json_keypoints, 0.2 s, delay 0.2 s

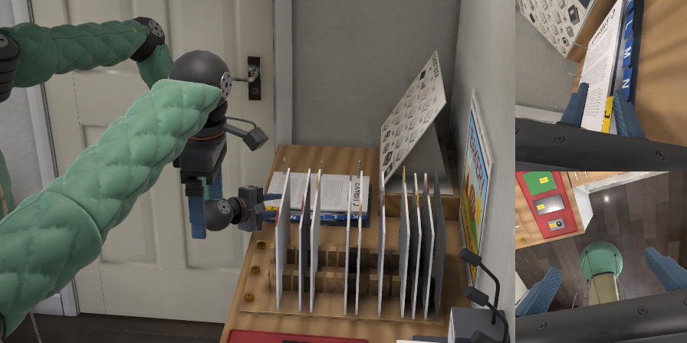R 625 -146 488, 0 0 -100, 0 -100 0, 110. L 630 627 62, 66 71 -24, 0 -32 -95, 33. Base. Camera 869 -1155 1081, -14 88 -46, 99 15 -2
{"right": {"points": [624.9, -145.8, 608.2, 624.7, -81.0, 488.1, 624.6, -211.0, 488.3]}, "left": {"points": [550.8, 541.3, 90.8, 629.8, 618.4, 36.6, 629.9, 635.4, 87.3]}, "base": [0.0, 0.0, 0.000]}

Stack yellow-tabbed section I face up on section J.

{"right": {"points": [625.3, -145.5, 608.0, 625.1, -80.8, 487.9, 625.0, -210.8, 488.2]}, "left": {"points": [524.9, 525.2, 157.2, 602.7, 588.3, 86.4, 602.4, 615.9, 128.7]}}
